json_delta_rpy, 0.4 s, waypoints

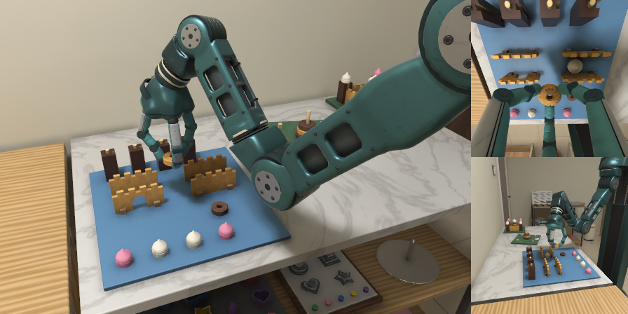R 537 106 119, -1 0 -100, -72 -69 0, 34, tips 0 -24 152, 21 12 152, -23 13 153. Base. Camera -66 398 514, 69 -51 -52, -60 -80 0

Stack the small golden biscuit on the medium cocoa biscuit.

{"arm": {"position": {"x": 52.2, "y": -160.1, "z": 0.5}, "rotation": {"roll": -0.4, "pitch": -0.3, "yaw": -19.1}, "grip": 0.13, "thumb": {"thumb_x": 0.0, "thumb_y": 7.8, "thumb_z": -3.0}, "index": {"index_x": -10.4, "index_y": -5.9, "index_z": -4.8}, "middle": {"middle_x": 10.8, "middle_y": -6.1, "middle_z": -4.3}}}
